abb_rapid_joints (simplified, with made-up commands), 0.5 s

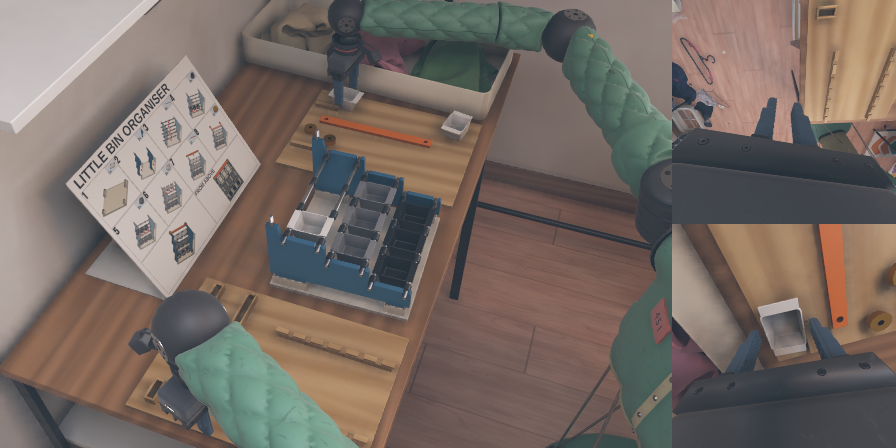R joints 79 88 -76 85 89 -93 26, 635 -843 49, 0 0 -100, 47 88 0, 68. L joints 120 32 -112 89 -66 85 13, 841 133 226, 0 0 -100, -62 -79 -1, 22. Torso joints 490. Camera 679 604 1105, -1 -69 -73, -100 2 0
T_ROB_R: MoveAbsJ [79.4,87.6,-76.0,85.2,89.2,-92.7,25.6], v10, fine, tool0;
T_ROB_R: g_MoveTo 67.9;
T_ROB_L: MoveAbsJ [119.6,32.4,-111.9,89.1,-65.8,85.5,13.0], v10, fine, tool0;
T_ROB_L: g_MoveTo 21.7;
Set_torso [490.0];

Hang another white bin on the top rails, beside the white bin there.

T_ROB_R: MoveAbsJ [78.4,87.6,-76.4,85.1,89.3,-91.6,25.1], v30, fine, tool0;
T_ROB_R: g_MoveTo 47.9;
